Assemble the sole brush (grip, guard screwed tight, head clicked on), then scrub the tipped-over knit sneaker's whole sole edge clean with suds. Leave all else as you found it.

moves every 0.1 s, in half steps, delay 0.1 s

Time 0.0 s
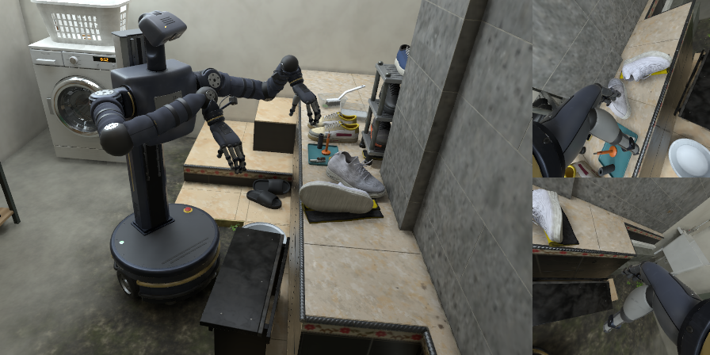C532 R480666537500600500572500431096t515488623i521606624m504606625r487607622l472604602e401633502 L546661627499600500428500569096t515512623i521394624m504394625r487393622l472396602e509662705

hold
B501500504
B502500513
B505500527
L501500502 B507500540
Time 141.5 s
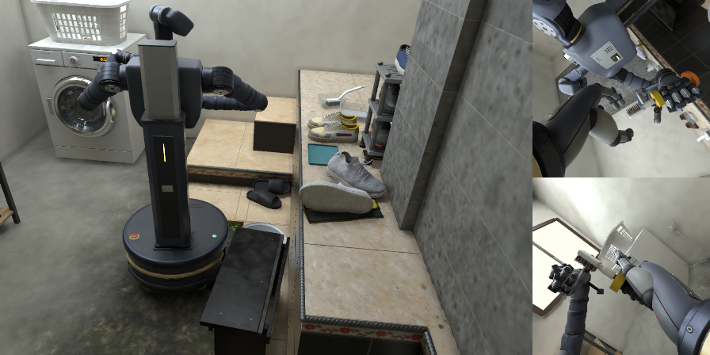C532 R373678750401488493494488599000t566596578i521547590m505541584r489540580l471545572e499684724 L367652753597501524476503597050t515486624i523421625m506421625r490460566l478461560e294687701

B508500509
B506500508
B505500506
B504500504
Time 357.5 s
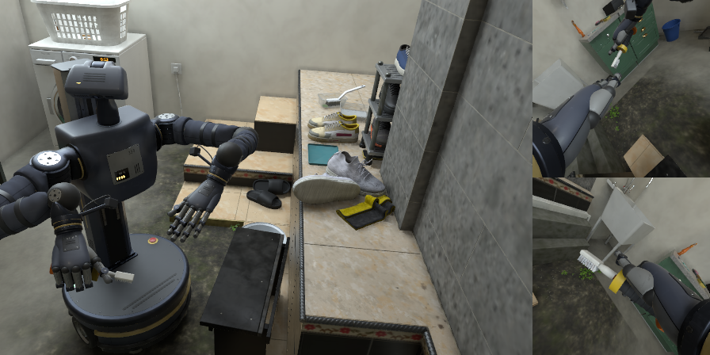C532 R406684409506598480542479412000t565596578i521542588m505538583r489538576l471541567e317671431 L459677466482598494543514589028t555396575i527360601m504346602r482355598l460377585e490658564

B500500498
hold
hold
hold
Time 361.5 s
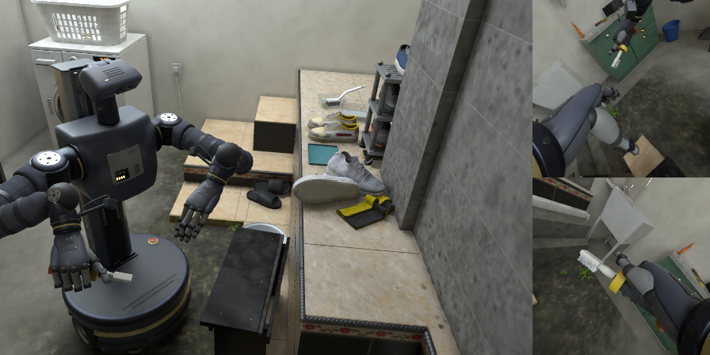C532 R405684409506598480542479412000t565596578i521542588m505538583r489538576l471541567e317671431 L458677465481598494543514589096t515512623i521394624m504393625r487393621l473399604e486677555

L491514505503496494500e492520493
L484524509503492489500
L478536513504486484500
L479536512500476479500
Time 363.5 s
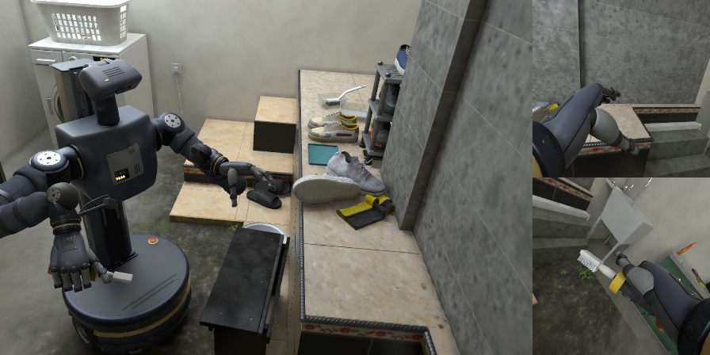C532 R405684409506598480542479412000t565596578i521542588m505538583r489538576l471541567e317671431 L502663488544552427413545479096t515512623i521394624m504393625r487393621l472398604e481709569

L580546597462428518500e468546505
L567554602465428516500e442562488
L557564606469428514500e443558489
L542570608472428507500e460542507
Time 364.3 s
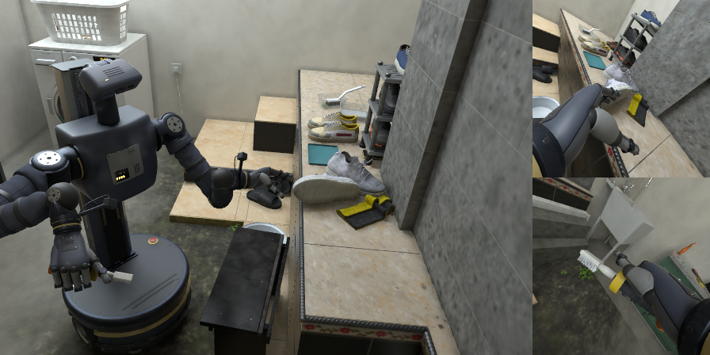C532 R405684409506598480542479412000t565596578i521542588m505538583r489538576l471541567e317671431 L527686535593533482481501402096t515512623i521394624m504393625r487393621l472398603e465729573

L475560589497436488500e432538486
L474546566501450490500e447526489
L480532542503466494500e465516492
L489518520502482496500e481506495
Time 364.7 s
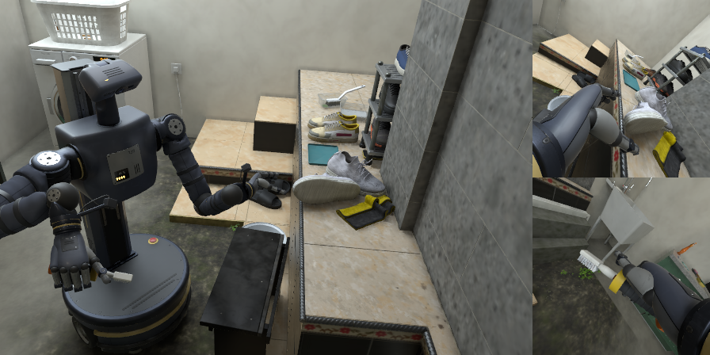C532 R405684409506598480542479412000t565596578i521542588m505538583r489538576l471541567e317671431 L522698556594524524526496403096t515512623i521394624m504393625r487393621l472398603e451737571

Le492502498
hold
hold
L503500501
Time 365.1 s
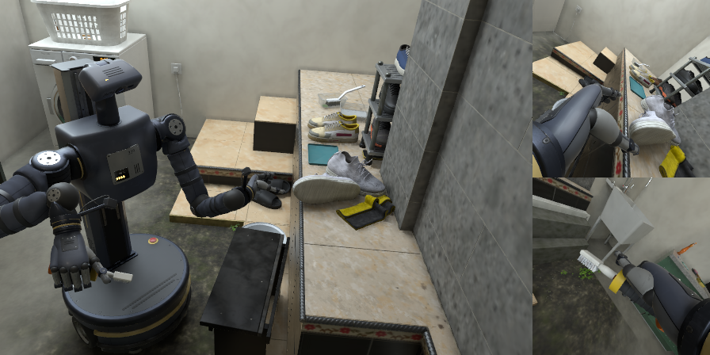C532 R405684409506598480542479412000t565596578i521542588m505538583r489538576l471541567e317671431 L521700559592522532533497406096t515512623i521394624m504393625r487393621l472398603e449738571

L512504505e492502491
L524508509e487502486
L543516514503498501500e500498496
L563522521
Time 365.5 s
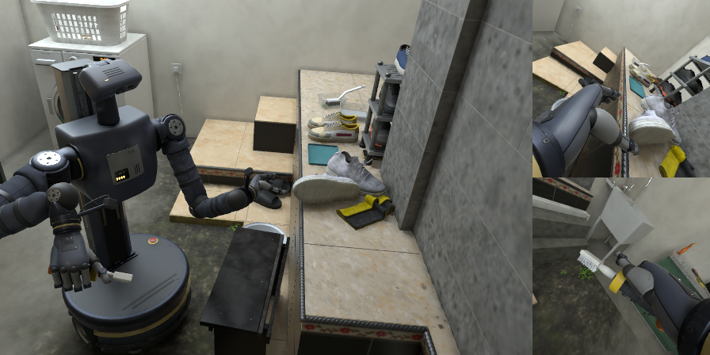C532 R405684409506598480542479412000t565596578i521542588m505538583r489538576l471541567e317671431 L523701560592523532533497406096t515512623i521394624m504393625r487393621l472397603e447738569

L569524523
L564518523502500499500
L556514521
L553512520
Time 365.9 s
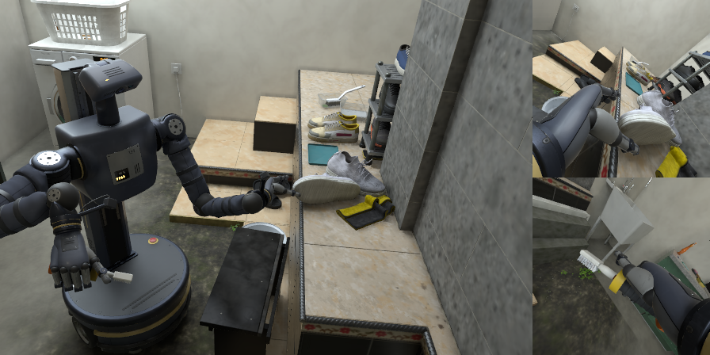C532 R405684409506598480542479412000t565596578i521542588m505538583r489538576l471541567e317671431 L537705565592522534535499406096t515512623i521394624m504393625r487393621l472397603e452736571

L550512517
L546510515e531486517
L533508513e526490517
L522504510e515494510
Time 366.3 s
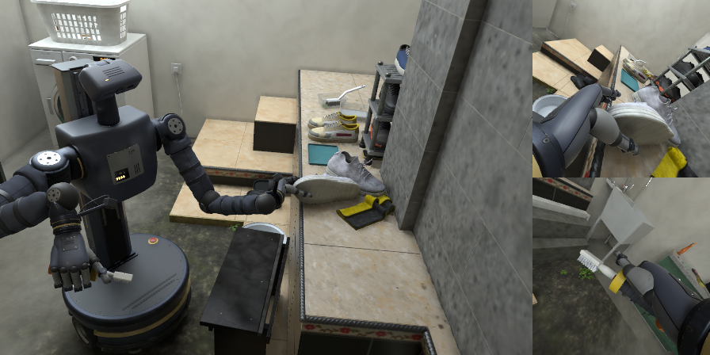C532 R405684409506598480542479412000t565596578i521542588m505538583r489538576l471541567e317671431 L548708568592522533534499406096t515512623i521394624m504393625r487393621l472397603e458734573

hold
hold
Lt500491501i500504501m500505500r500505500l500504502
Lt500490501i500505501m500506500
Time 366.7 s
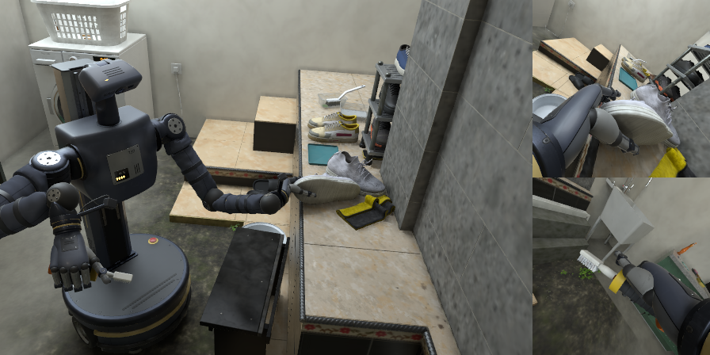C532 R405684409506598480542479412000t565596578i521542588m505538583r489538576l471541567e317671431 L551709570592522533534499406096t515512623i521394624m504393625r487393621l472397603e460733575

Li500505501m500506500r500505500l500505502
Lt500494500i500506500m500506500r500505500l500505502
Lt500493500i500506500m500506500r500506500l500505502
Lt500493500i500505500m500506500r500506500l500506502
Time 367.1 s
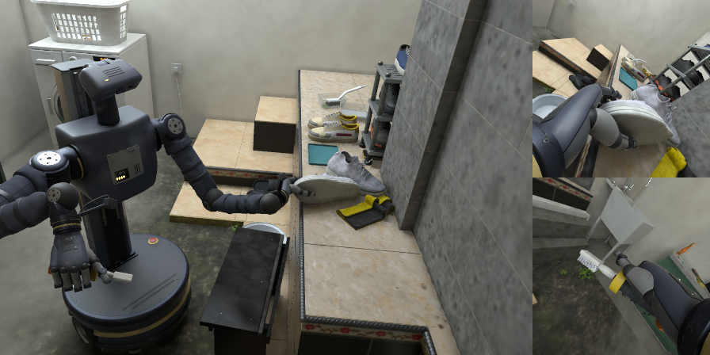C532 R405684409506598480542479412000t565596578i521542588m505538583r489538576l471541567e317671431 L551709570592522533534499406086t515501624i521401625m504400625r487400621l473407608e460733575

Lt500493500i500505500m500506500r500506500l499505501
Lt500497500i500506500m499506500r500506500l499503500
Li500505500m499505500r500506500l499500499
Li500505500m500505500r500506500l499497498
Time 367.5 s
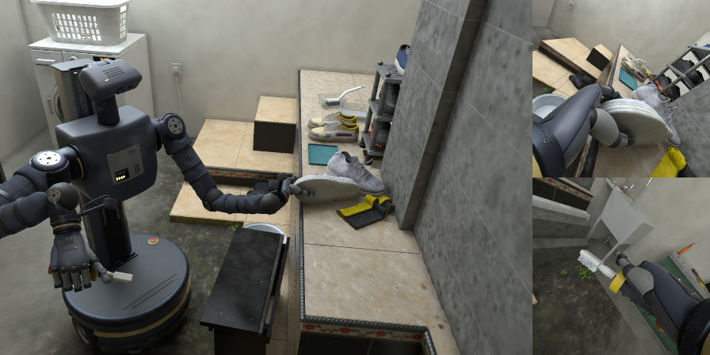C532 R405684409506598480542479412000t565596578i521542588m505538583r489538576l471541567e317671431 L551709570592522533534499406071t515494624i521408625m504408625r487408621l473417611e460733575

Li500505500m500505500r500505500
Li500505500m500505500r500505500l499496498
Li500505500m500505500r500505500l499492498
Li500505500m500505500r500505500
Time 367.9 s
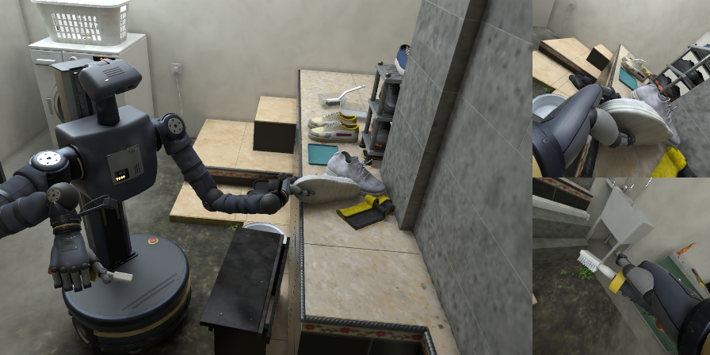C532 R405684409506598480542479412000t565596578i521542588m505538583r489538576l471541567e317671431 L551709570592522533534499406065t515495624i521415625m504414625r487415621l473418611e460733575

Li500505500m500505500r500505500
Li501500500m500505500r500505500
Lt501490500i500503500m500501500
Lt501475498i500510499m500503499
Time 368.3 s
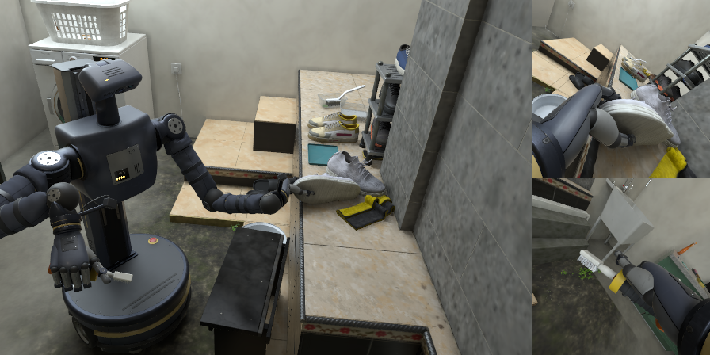C532 R405684409506598480542479412000t565596578i521542588m505538583r489538576l471541567e317671431 L551709570592522533534499406062t515496624i521418625m504419625r487421621l472410609e460733575

Lt502463494i499517498m500507499l500501500
Lt503462493i499520497m500510498
Lt503463492i499522496m501513497r500502500l500502500
Li499523496m501514497l500502501
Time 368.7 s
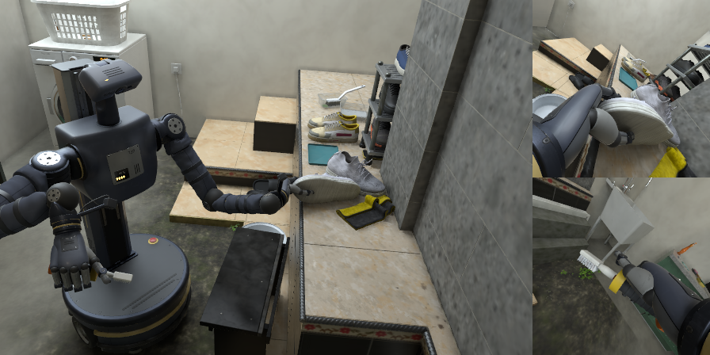C532 R405684409506598480542479412000t565596578i521542588m505538583r489538576l471541567e317671431 L551709570592522533534499406058t515490624i521417625m504417625r487423621l472411609e460733575

Ll500503501
Lr500505499
Ll501500500
L501498502498500501500
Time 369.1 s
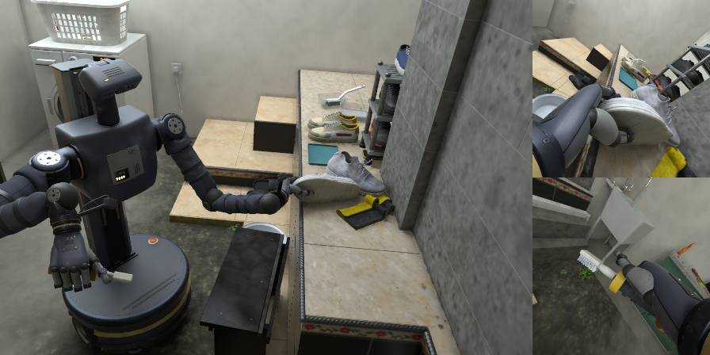C532 R405684409506598480542479412000t565596578i521542588m505538583r489538576l471541567e317671431 L551709570592522533534499406057t515490624i521417625m504418625r487424621l472414610e460733575

L502490499497500506500
L502476496496500514500
L504454495495500524500l500499500
L508436493492500535500
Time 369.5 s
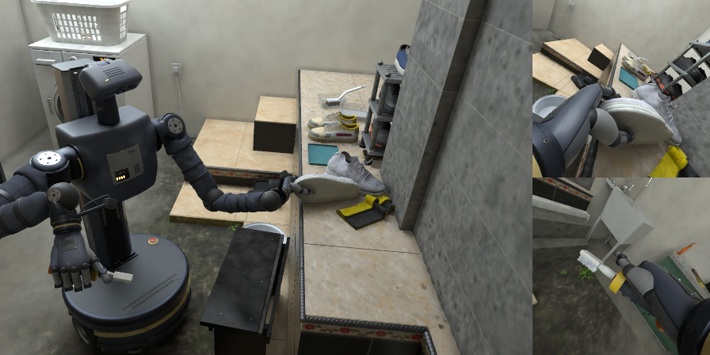C532 R405684409506598480542479412000t565596578i521542588m505538583r489538576l471541567e317671431 L551707569591527533534499406057t515490624i521418625m504418625r487425621l473413610e461731573

L512428493489500541500
L517426493490500543500
L521426492491500544500
L523426496490500543500
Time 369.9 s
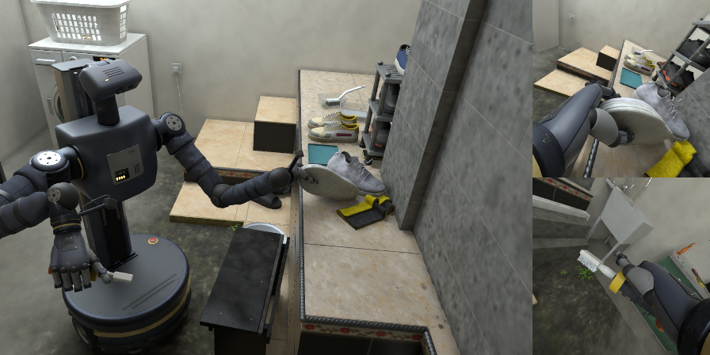C532 R405684409506598480542479412000t565596578i521542588m505538583r489538576l471541567e317671431 L554693568579554530534503406057t515490624i521418625m504418625r487425621l473412610e471718563

L516426495491500536500e533402453
L504428495493500527500e513410446
L491430492497500518500e501424451
L483432494500504512500e495446464
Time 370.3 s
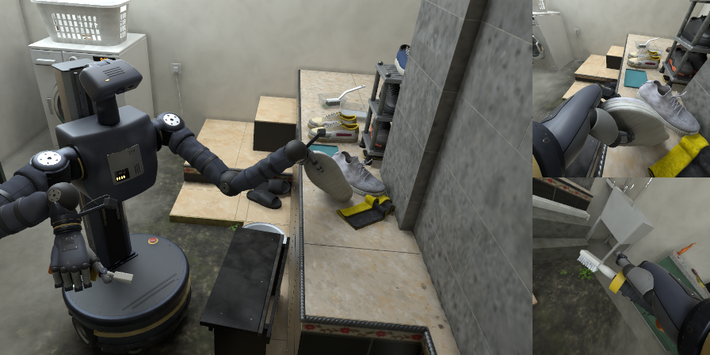C532 R405684409506598480542479412000t565596578i521542588m505538583r489538576l471541567e317671431 L556679566560576526533506406057t515490624i521418625m504418625r487425621l473412610e479696553

L486448496516522507500e491490480
L497464502534542506500e490538506
L502478503543554507500e486564520
L503480505548560507500
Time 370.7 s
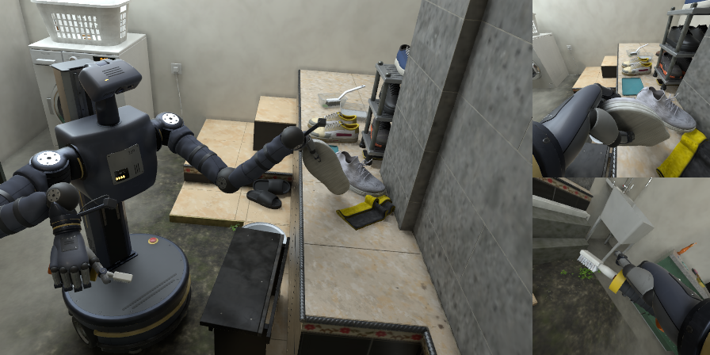C532 R405684409506598480542479412000t565596578i521542588m505538583r489538576l471541567e317671431 L554667565558577525516519403057t515490624i521418625m504418625r487425621l473412610e478693549

L501482506550562506500t501463492r501503500
L502484508550560506500e499566558
L502486508550560506500e516556588
L504486507550562506500e515548593
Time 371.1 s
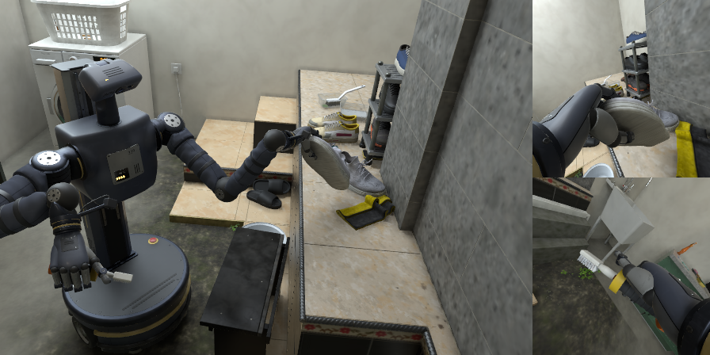C532 R405684409506598480542480412000t565596578i521542588m505538583r489538576l471541567e317671431 L555663567565572524472552419057t514490624i521418625m504418625r488425621l473412610e475708557

L503488505550562506500e508540581
L501488506549562504500e507532579
L502492508550562503500e508524586
L503496510550562503500e509514594
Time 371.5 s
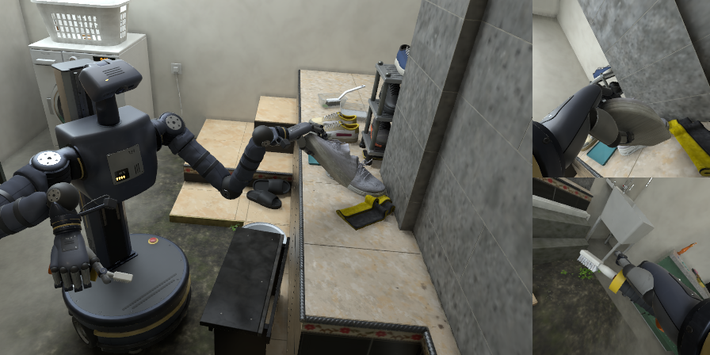C532 R405684409506598480542479412000t565596578i521542588m505538583r489538576l471541567e317671431 L556661567571568518440572465057t514490624i521418625m504418625r488425621l473412610e478717576

L505498509549562504500e512502600
L505498509549562504500
L506500510549562501500
L506502510549562501500e510466621
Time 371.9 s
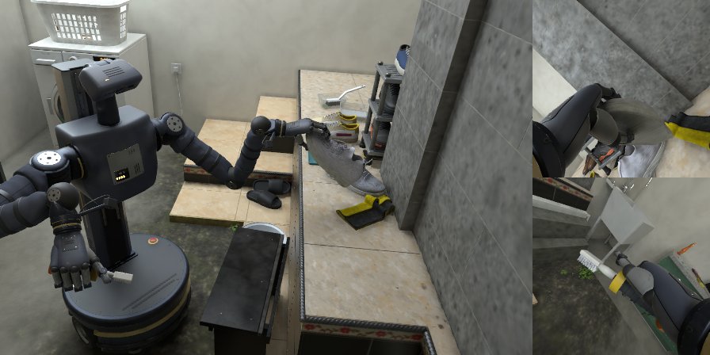C532 R405684409506598480542479412000t565596578i521542588m505538583r489538576l471541567e317671431 L557661568576565509435572524057t514490624i521418625m504418625r488425621l473412610e480717597

L506506510549562501500
L507508512549562501500
L507508512548562502500
L507508512548560502500e513440550
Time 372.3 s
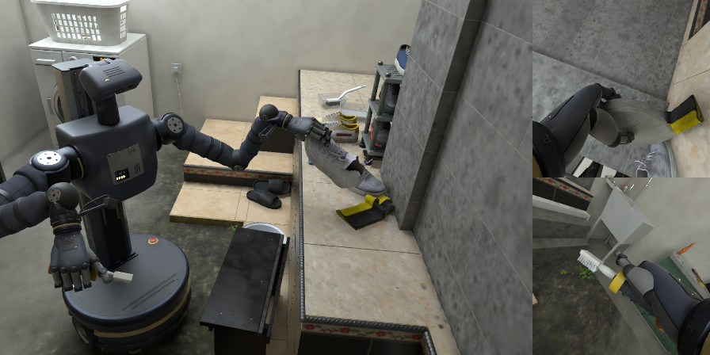C532 R405684409506598480542479412000t565596578i521542588m505538583r489538576l471541567e317671431 L559662569577564498458552574057t515490624i521418625m504418625r488425621l473413610e482708621

L507510512548560500500t503463492r500503500e517440529
L509512511550562499500e520438518
L509514511547558498500e524438505
L508518509543552498500r500501500
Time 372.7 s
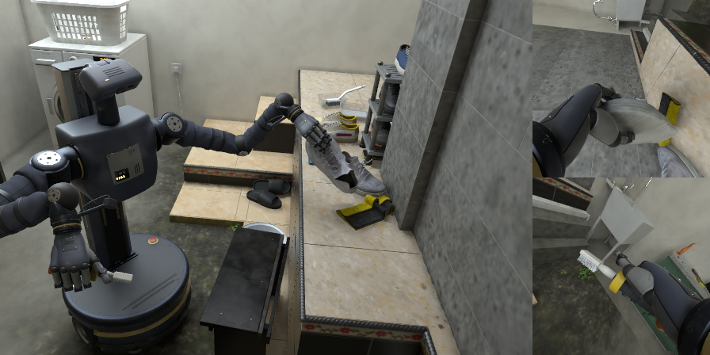C532 R405684409506598480542479412000t565596578i521542588m505538583r489538576l471541567e317671431 L560665571573567488499518598057t516490624i521418625m504419625r488425622l473413610e485695629

L510534506526532494500
L513550502509512492500
L512560500499502491500
L507558500497498488500t500463491
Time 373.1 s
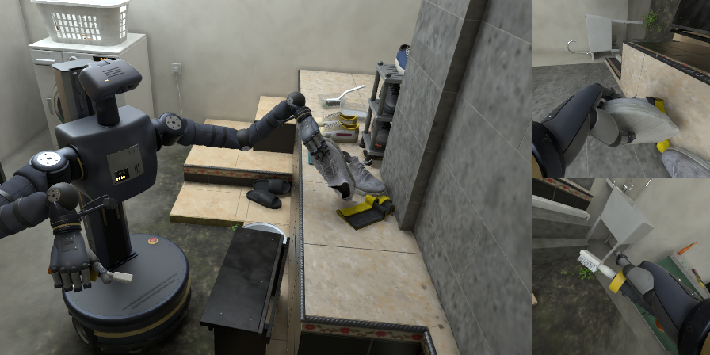C532 R405684409506598480542479412000t565596578i521542588m505538583r489538576l471541567e317671431 L562673572572567483525497597057t517490625i521418625m504419625r487425622l473413610e486691629

L488556500500498479500
L470554501499500470500
L462552502497500467500
L460552503497500467500e430586511
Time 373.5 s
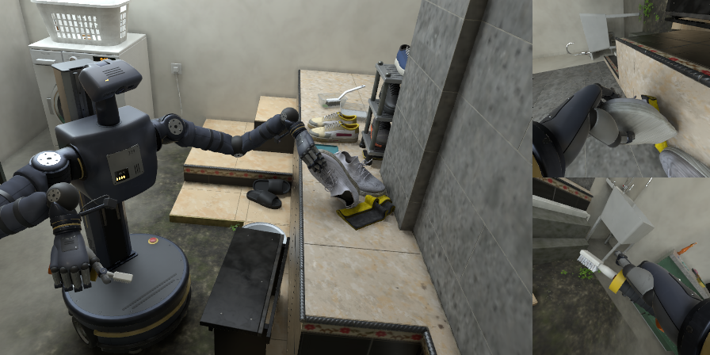C532 R405684409506598480542479412000t565596578i521542588m505538583r489538576l471541567e317671431 L560685572581556483524495597057t516490624i521418625m504419625r487425622l473413610e478704635

R500500500 L460554503499500466500
L464556502499500466500
L469552502498502469500
L476544502499500475500
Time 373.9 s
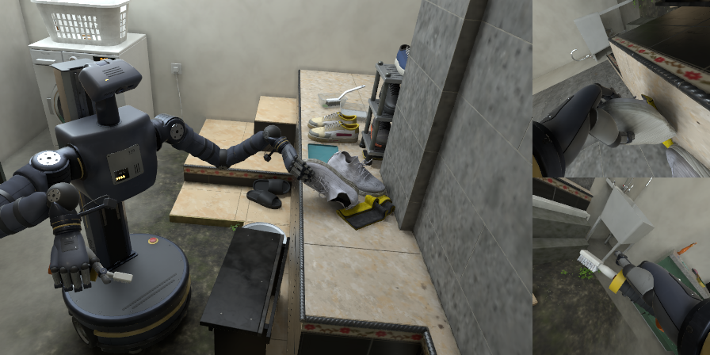C532 R405684409506598480542479412000t565596578i521542588m505538583r489538576l471541567e317671431 L552696572593533482522491597057t516490624i521418625m504419625r487425622l473413610e461722636

L487526501501500486500
hold
hold
L493516500499500491500t500463492
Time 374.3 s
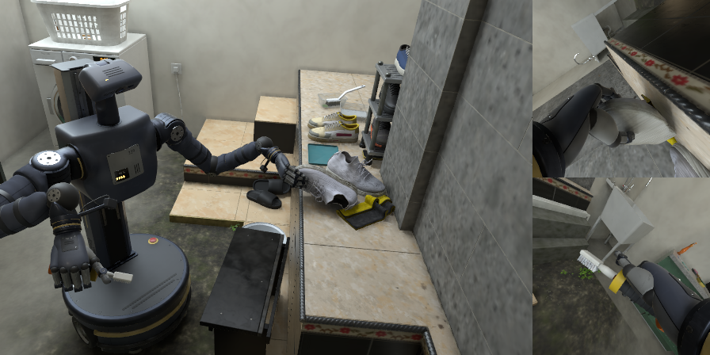C532 R405684409506598480542479412000t565596578i521542588m505538583r489538576l471541567e317671431 L549702573596521482521489597057t516490624i521418625m504419625r487425622l473413610e452729636

L485532502500500484500
L485530502499500487500
L491516501498500489500
L496508500
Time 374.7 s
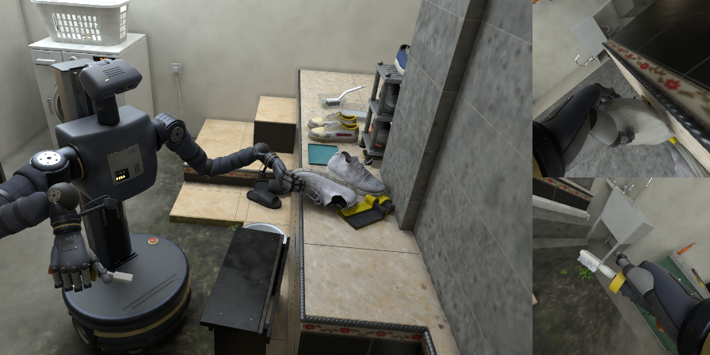C532 R405684409506598480542479412000t565596578i521542588m505538583r489538576l471541567e317671431 L547706573598513482520487597057t515490624i521418625m504419625r487425622l473413610e445733635

hold
Lr500503499
hold
hold
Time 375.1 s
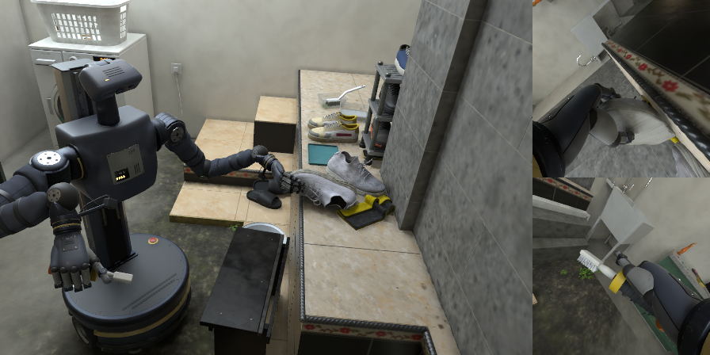C532 R405684409506598480542479412000t565596578i521542588m505538583r489538576l471541567e317671431 L546707573598510482519487597057t515490624i521418625m504419625r487425622l473413610e443734635

Lt500481498i500512499m500507499r500501500
Lt500499500i500500501m500501500r500500501l500499500
Lt500501500i500498500m500498500r500498500
Lt500502500i500497500m500497500r500497500l500497499
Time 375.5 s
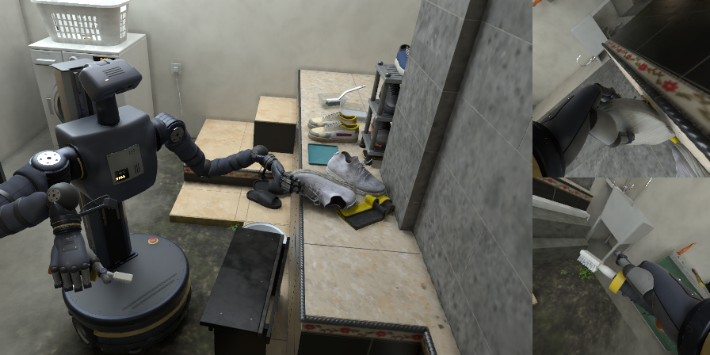C532 R405684409506598480542479412000t565596578i521542588m505538583r489538576l471541567e317671431 L546707573598510482519487597059t515492624i522417626m504418625r487425622l473412610e443734635

Lt500503500i500497500m500496500r500496500l500496499
Lt500508500i500493500m500493500r500488500l500493497
Lt500509500i499488500m500491500r500484500l500491496
Lt500505500i499493500l500493497
